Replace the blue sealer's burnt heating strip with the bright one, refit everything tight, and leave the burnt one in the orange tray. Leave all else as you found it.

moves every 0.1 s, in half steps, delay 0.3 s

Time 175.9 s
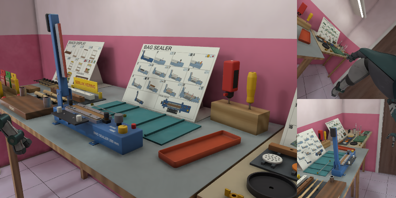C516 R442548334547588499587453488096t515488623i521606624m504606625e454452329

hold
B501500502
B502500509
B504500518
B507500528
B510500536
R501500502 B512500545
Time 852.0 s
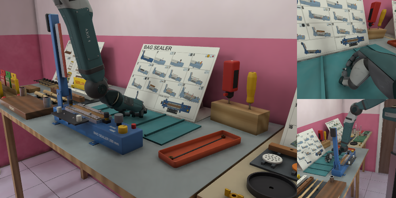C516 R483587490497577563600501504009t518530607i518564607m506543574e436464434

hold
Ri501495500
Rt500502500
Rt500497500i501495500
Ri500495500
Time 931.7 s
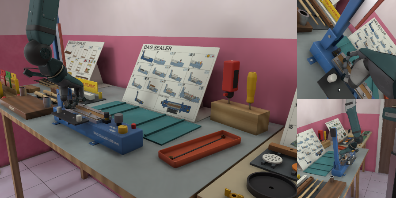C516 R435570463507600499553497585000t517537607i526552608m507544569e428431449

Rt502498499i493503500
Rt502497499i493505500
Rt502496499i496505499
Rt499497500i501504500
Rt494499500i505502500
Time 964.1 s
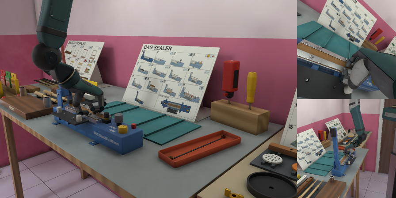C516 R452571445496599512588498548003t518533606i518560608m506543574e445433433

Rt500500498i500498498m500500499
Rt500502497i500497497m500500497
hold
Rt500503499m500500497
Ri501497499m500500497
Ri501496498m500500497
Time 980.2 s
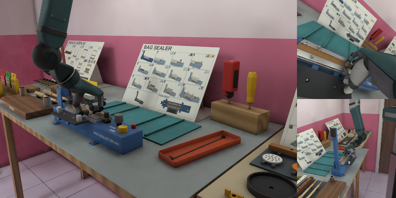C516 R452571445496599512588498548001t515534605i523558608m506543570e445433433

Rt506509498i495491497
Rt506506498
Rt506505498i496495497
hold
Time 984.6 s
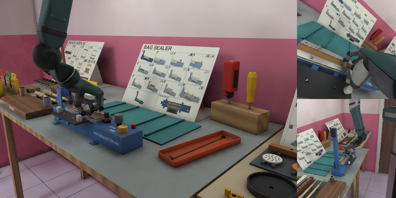C516 R452570445496599512588498548000t511538606i526552608m506543570e445433433

Rt507506497i496494496
Rt507506496i497494496
Rt507507496
hold
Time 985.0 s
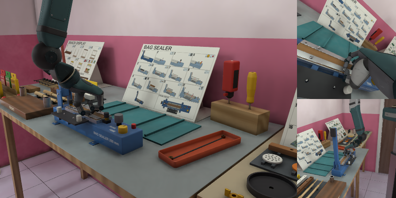C516 R452570445496599512588498548000t513537606i523554609m506543570e445433433

Ri500494496
Rt502499499i498502499
Rt502498498i498505499
hold
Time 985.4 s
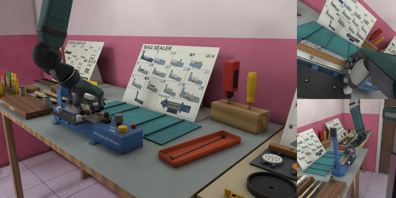C516 R452570445496599512588498548000t517536607i520554608m506543570e445433433

Rt498498499i502504500
Rt493499500i506500500
Rt490501501i509497500
Rt491502501
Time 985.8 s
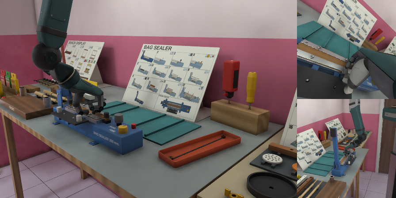C516 R452571446496599512588498548002t519534605i519559607m506543570e445433433

Rt496504500i502496500
Rt502506499i497493499
Rt506508498i495491497
Rt507506498
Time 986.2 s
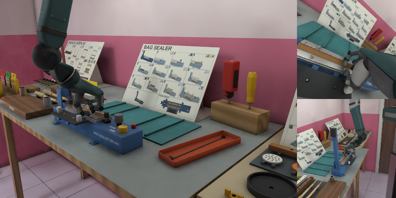C516 R452571446496599512588498548000t509535606i527557607m506543570e445433433

hold
hold
Rt506505497i496494496
Rt507505497
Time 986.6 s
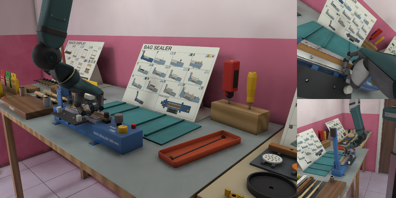C516 R452570445496599512588498548000t511538606i525553608m506543570e445433433

Ri496495496
Rt506507496
Rt505507496i497494496
Rt505507496
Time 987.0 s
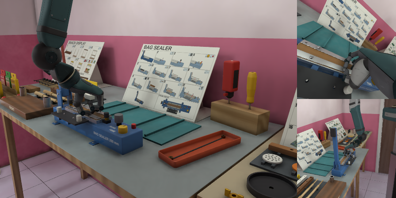C516 R452570446496599512588498548000t515537607i523554608m506543570e445433433

Rt502500499i498500499
Rt502498499i500503500
Rt502497499i500505500
Rt500497499
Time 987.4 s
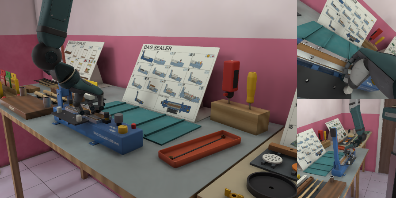C516 R452570445496599512588498548000t518536607i519555608m506543570e445433433

Rt495499500i504502500
Rt491501500i508498499
Rt490502500i508497499
Rt494503500i505496500
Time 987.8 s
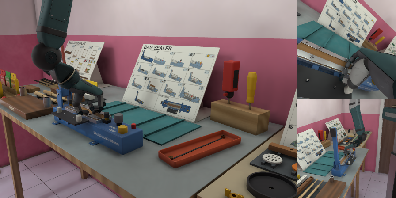C516 R452571445496599512588498548003t518534605i519559608m506543570e445433433

Rt500505499i500494499
Rt505508499i496492498
Rt506508498i495491497
Rt505505499i496494498
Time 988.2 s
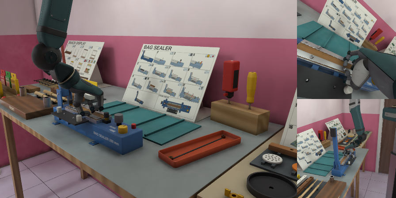C516 R452571446496599512588498548000t509537605i527555608m506543570e445433433

Rt505505498i496495497
Rt506505497i496495496
hold
Rt507505496i497494495
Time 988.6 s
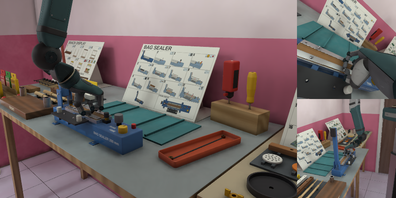C516 R452570445496599512588498548000t512539606i525552609m506543570e445433433

Rt508505496
Ri497494496
hold
Rt507507496
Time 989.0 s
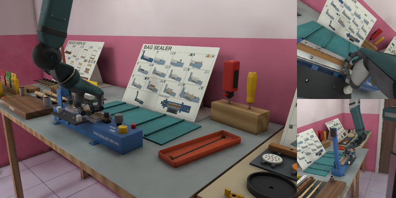C516 R452570445496599512588498548000t512538606i523554609m506543570e445433433

Rt505504497i499496497
Rt506500499i499502499
Rt506497499i499505499
Ri499505500
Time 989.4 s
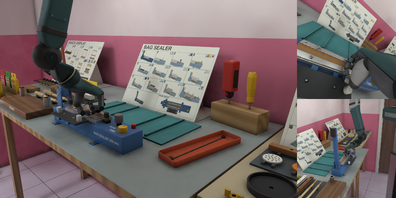C516 R453571445496599512588498548000t514537606i520554608m506543570e445433433

Rt503497500
Rt499499500i500502500
Ri501501500
Rt501500500i500499500
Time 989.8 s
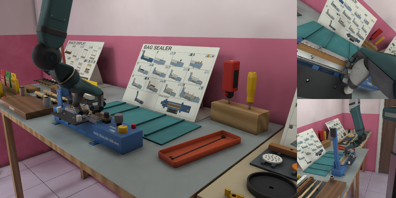C516 R452571446496599512588498548002t520534605i518559607m506543570e445433433

Rt500499500i500501500m500500502
Rt499499501i499502500m500500504
Rm500500502
Rt499504501i500496500m500500502
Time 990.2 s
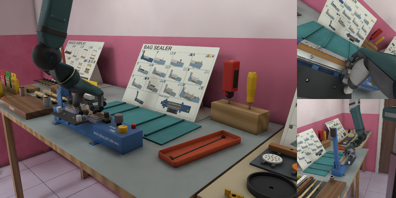C516 R452571446496599512588498548002t519534605i519559608m506543570e445433433

hold
hold
Rt500502500i501495500
Rt500497500i501495500
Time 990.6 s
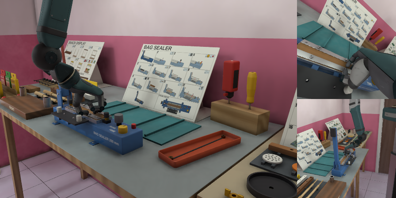C516 R452571445496599512588498548002t518535606i518560608m506543573e445433433

hold
Rt500500499i500499499
Rt500503499i500498498m500500499
Rm500500497
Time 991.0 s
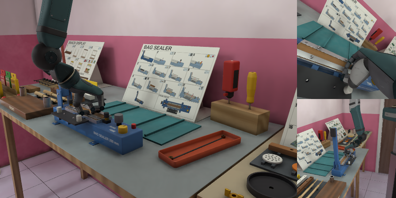C516 R452571446496599512588498548000t518535606i519555608m506543574e445433433

Rt500504499i500496498
Rt500504498m500500497
Rt500505498i501495498m500500497
Rt500503498i501496498m500500497
Rm500500497
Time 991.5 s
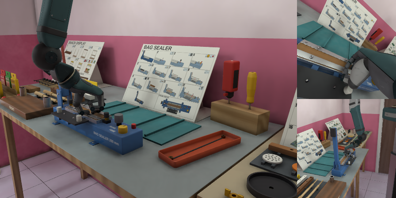C516 R452571446496599512588498548000t518536606i519555608m506543571e445433433

Rm500500497
Rm500500497
hold
Rm500501498
hold
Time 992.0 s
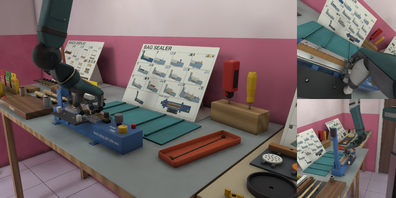C516 R452571446496599512588498548000t518536606i519555608m506543567e445433433

hold
Rt501504498i501495497m500501499
Rt501505498i501494497
Rt501506497
Rt501507497i501493496m500500499
Rt501508496i501492495
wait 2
Rt501505497i501495497m500500501
Rt500498500i500504500m500500502
Ri501505500m500500503
Rt497498500i504504500m500500503
Rt493499500i506501500m500500503
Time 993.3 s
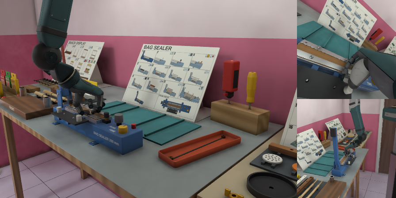C516 R452571446496599512588498548000t518536606i519555608m506545563e445433433

Rt491500500i507497500
Rt494502500i505496500m500500502
Rt499504499i501495499
Rt505509498i496491497
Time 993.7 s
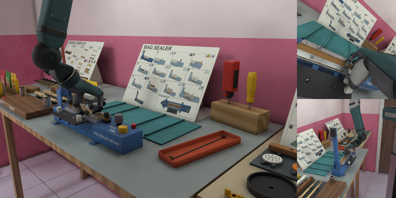C516 R452571445496599512588498548002t515534606i522559608m506545566e445433433

Rt507511496i494489495m500500501
Rt507507498i495492496
Rt508507497
Ri498492495
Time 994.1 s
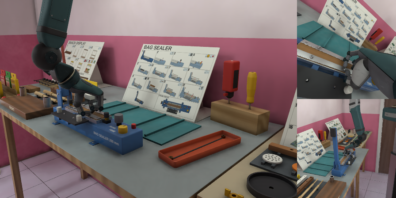C516 R452571445496599512588498548000t511538605i525553607m506545568e445433433

Rt508508496i501493496
Rt508508495m500500501
Rt508509495i500491495
Ri500491494
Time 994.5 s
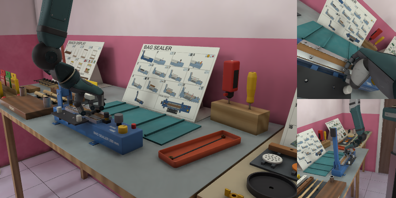C516 R453570445496599512588498548000t512538606i519554609m506545569e445433433

hold
hold
Rt506498500i496501499
Rt506496499i495504499
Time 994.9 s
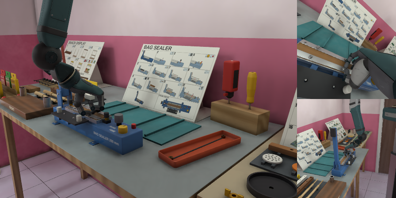C516 R453570445496599512588498548000t513538606i522554609m506545570e445433433

Rt506496499i496505499
Rt499497500i500504500
Rt495499500i505501500
R501500497t491501500i507498500
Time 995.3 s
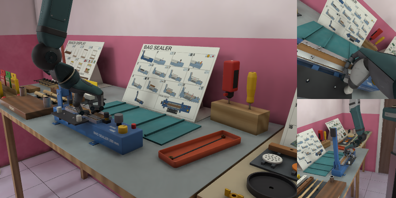C516 R452571446496599512588498548001t518535605i519557608m506545570e444433433

Rt491502500i507497500
Rt496503500i503496500
R500500500t502507499i498493498
Rt507510497i494489495
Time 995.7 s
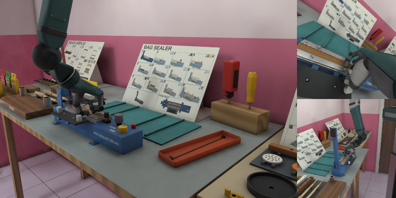C516 R452571445496599512588498548001t510535606i526557608m506545570e445433433

Rt509508497
hold
Rt508507497i499492496
Rt508508496
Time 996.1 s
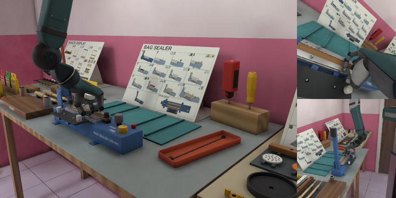C516 R452571445496599512588498548000t511539606i523554608m506545570e445433433

Ri499492495
Rt508508495i498491494
hold
R498502501t509509494
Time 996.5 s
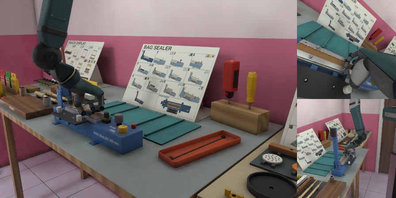C516 R453570445496599512588498548000t512538606i523554609m506545570e445433433

hold
Rt503510494
Rt502506496i500495496
Rt502500498i499501498
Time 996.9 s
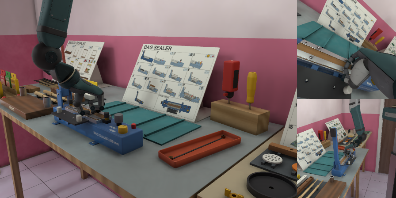C516 R452570445496599512588498548000t516537607i520555609m506545570e445433433

Rt502497499i498505499
hold
Rt500497500
Ri500501500
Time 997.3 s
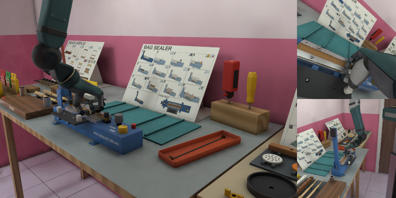C516 R452571446496599512588498548000t518537606i519556608m506545570e445433433

Rt499499500i501500500
Rt500500501i500501500
Rm500500502
Rt499499501i499502500m500499504
Rm500499504
R501490502t499498500
R504476505500498500500t500499500i500501500
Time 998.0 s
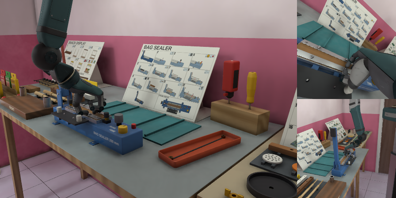C516 R452571445496599512588498548004t518533606i518560608m506545570e445433433

R513468514496494497500
R525472526495488494500
R529480533492486493500
R527486529493486494500
